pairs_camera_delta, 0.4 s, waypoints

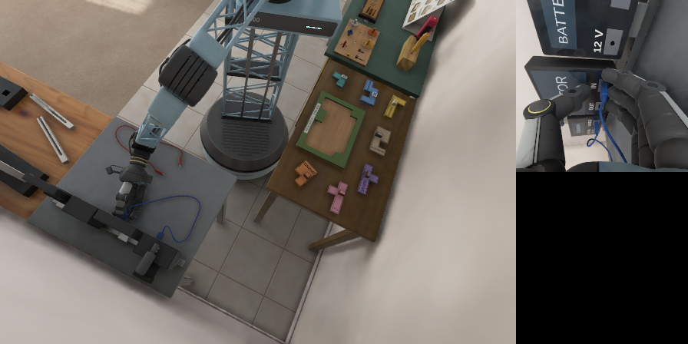R -489 146 1016, -19 96 -22, -14 20 97, 26, tips 0 -30 174, 30 8 177, 0 19 177, -30 18 178. Base. Camera 1113, 13 -37 -92

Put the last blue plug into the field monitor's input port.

position x=-5 y=-27 z=+9 rotation rx=-0.4 ry=-0.5 rz=-0.3 grip=-5 thumb thumb_x=+0 thumb_y=+1 thumb_z=+0 index index_x=+0 index_y=+0 index_z=+0 middle middle_x=+0 middle_y=-5 middle_z=+1 ring ring_x=+0 ring_y=-1 ring_z=+0
